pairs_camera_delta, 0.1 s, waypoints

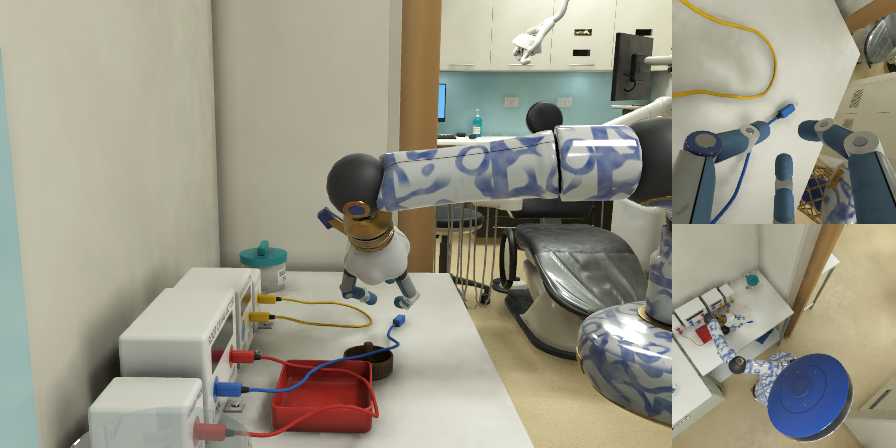R 74 98 974, 19 57 80, 94 -35 3, 31, tips 0 -24 147, 21 12 146, -20 12 147. Base. Camera 1269, 0 -98 -20

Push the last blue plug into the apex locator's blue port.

position x=+2 y=+1 z=+0 rotation rx=-0.3 ry=+1.7 rz=+0.4 grip=-1 thumb thumb_x=+0 thumb_y=+0 thumb_z=+0 index index_x=+0 index_y=+0 index_z=+0 middle middle_x=+0 middle_y=+0 middle_z=+0 | base forward=+0 left=+0 turn_left=+0.0
